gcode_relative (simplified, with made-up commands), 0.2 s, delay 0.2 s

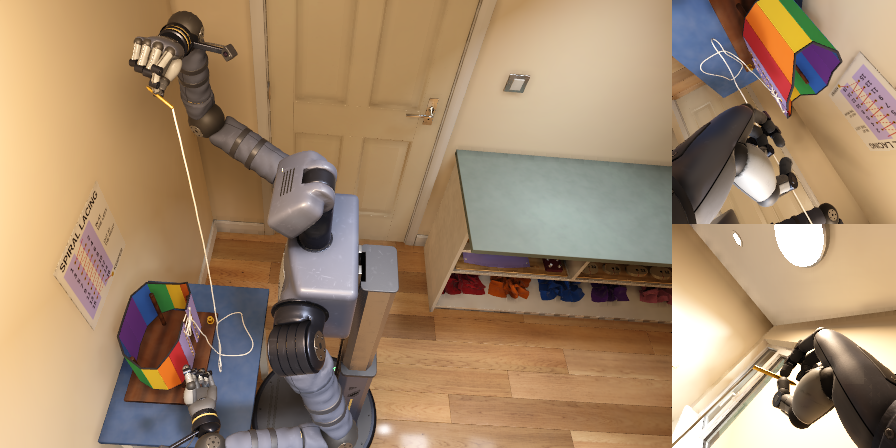R 356 -58 1026, 20 88 -44, -14 46 88, 0, tips 18 37 107, 19 52 108, 7 44 65, -10 42 58, -22 41 53. L 349 182 393, 35 -82 46, -18 42 89, 6, tips 17 -32 107, 18 -62 108, 6 -43 74, -10 -40 66, -21 -39 60. Base. Camera 46 649 1600, -4 -61 -79, -100 -3 7

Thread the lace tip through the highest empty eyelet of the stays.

T1 G91 G1 X-1.7 Y6.2 Z-53.6 A-3.5 B-2.8 C2.7 S0.0
T2 G91 G1 X0.0 Y0.0 Z0.0 A0.0 B0.0 C0.0 S6.1
